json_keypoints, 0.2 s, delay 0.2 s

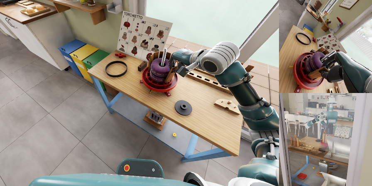R 535 -143 216, 28 2 -96, 83 50 26, 5, tips 15 37 125, 24 57 125, 6 56 126, -10 42 56, -22 42 51. Base. Camera 125 0 574, 58 4 -81, 6 -100 0
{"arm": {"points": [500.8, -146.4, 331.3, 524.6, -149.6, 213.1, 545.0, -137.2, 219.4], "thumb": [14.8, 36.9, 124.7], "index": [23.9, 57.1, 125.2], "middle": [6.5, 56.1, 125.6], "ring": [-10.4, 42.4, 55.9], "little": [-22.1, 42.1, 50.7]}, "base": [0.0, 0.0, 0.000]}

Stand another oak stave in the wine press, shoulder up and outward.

{"arm": {"points": [505.1, -143.5, 325.1, 529.4, -147.6, 207.2, 545.8, -137.1, 211.9], "thumb": [15.7, 48.3, 120.7], "index": [23.3, 53.2, 124.0], "middle": [5.5, 50.5, 123.6], "ring": [-10.6, 42.6, 55.8], "little": [-21.7, 42.1, 50.6]}}
